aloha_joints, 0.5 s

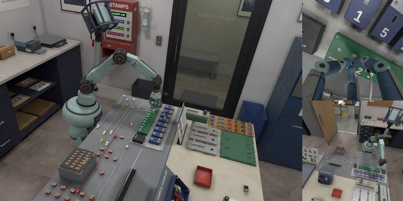R joints -18 31 89 -4 51 111, 513 164 953, 2 -1 -100, -1 -100 1, 6, tips 0 -12 144, 11 4 145, -9 4 144. Torso joints 274. Base. Camera 885 -1426 2023, -21 82 -53, 95 30 8
[-0.311, 0.544, 1.559, -0.070, 0.892, 1.931, 0.04, 0.000, -0.012, 0.144, 0.011, 0.004, 0.145, -0.009, 0.004, 0.144, 0.274, 0.000, 0.000, 0.000]

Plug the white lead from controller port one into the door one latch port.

[-0.310, 0.541, 1.561, -0.070, 0.893, 1.931, 0.19, 0.000, -0.022, 0.147, 0.019, 0.011, 0.146, -0.018, 0.011, 0.146, 0.274, 0.000, 0.000, 0.000]
